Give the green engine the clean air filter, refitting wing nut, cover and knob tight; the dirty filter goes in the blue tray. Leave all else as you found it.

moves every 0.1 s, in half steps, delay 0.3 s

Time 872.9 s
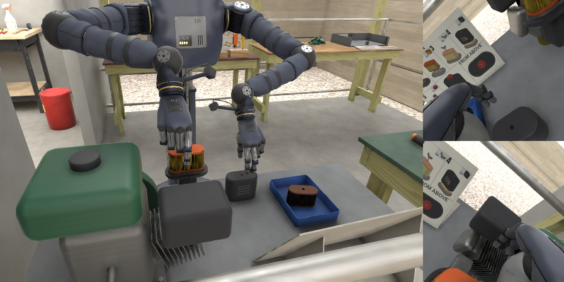C528 R485585396501600500523499403041t518510625i515589625m507543574r490540566l479539560e402523446 L530621441500600500476500597074t515498624i524409625m506409625r490460566l478461560e587553513

R500504518t497486499
Rt498483499
Rt500481499
hold
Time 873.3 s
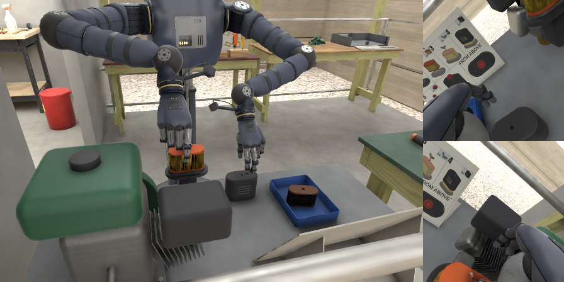C528 R485585398501600499523499403037t515514624i515589625m507543574r490540566l479539560e401523446 L530621441500600500476500597074t515498624i524409625m506409625r490460566l478461560e587553513

Rt503494499
R502500500t504499500 L500506500
R507500505t504502500 L496534500
R511500509t504505501 L492562499
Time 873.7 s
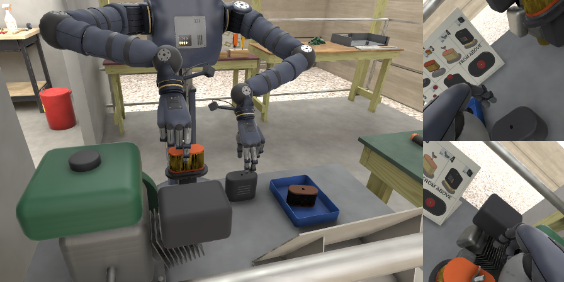C528 R484586399501600500524500403056t514495623i515589625m507543574r490540566l479539560e401524446 L529621441500600500476500597074t515498624i524409625m506409625r490460566l478461560e587553513

R517500508t504506501 L494560499e480526498
R519500506t503507501 L498544500
R520500500t504508500 L502534500
R520500494t503509500 L500530500
